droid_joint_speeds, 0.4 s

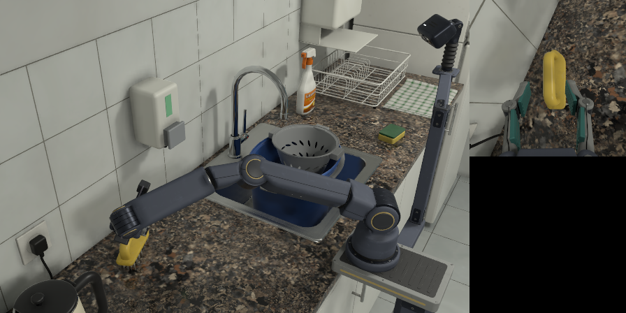R joints -29 67 47 47 -89 95 137, 641 297 1051, 53 -53 -66, -84 -41 -34, 52. Camera -133 991 1877, 47 -71 -53, -84 -55 -1

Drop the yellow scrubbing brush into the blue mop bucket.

[0.03, 0.05, -0.03, 0.01, -0.01, -0.07, 0.02, 0.45]
